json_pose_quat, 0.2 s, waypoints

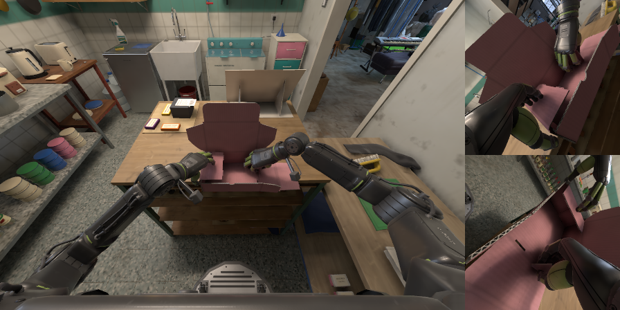R 508 -118 18, 34 -6 -94, -5 100 -8, 15, tips 13 43 122, 23 54 119, 4 91 125, -13 91 122, -27 83 109. L 441 107 79, 31 -5 -95, -80 53 -29, 83, tips 15 0 125, 21 -98 125, 3 -99 125, -12 -96 121, -27 -96 106. Base. Head 0 48. Camera 95 -1 564, 67 0 -74, 0 -100 0
{"right": {"position": [0.508, -0.118, 0.018], "rotation": [0.173, -0.030, 0.984, -0.036], "gripper": 0.015, "thumb": [0.013, 0.043, 0.122], "index": [0.023, 0.054, 0.119], "middle": [0.004, 0.091, 0.125], "ring": [-0.013, 0.091, 0.122], "little": [-0.027, 0.083, 0.109]}, "left": {"position": [0.441, 0.107, 0.079], "rotation": [0.124, -0.473, 0.867, -0.099], "gripper": 0.083, "thumb": [0.015, 0.000, 0.125], "index": [0.021, -0.098, 0.125], "middle": [0.003, -0.099, 0.125], "ring": [-0.012, -0.096, 0.121], "little": [-0.027, -0.096, 0.106]}, "base": [0.000, 0.000, 0.000], "head": [0.000, 0.838]}

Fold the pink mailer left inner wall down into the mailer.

{"right": {"position": [0.507, -0.120, -0.003], "rotation": [0.163, -0.035, 0.985, -0.052], "gripper": 0.000, "thumb": [0.018, 0.064, 0.113], "index": [0.021, 0.043, 0.115], "middle": [0.005, 0.097, 0.127], "ring": [-0.012, 0.091, 0.122], "little": [-0.027, 0.084, 0.109]}, "left": {"position": [0.445, 0.114, 0.074], "rotation": [0.097, -0.379, 0.914, -0.108], "gripper": 0.063, "thumb": [0.015, -0.011, 0.124], "index": [0.021, -0.085, 0.125], "middle": [0.004, -0.086, 0.125], "ring": [-0.012, -0.084, 0.122], "little": [-0.027, -0.086, 0.109]}}
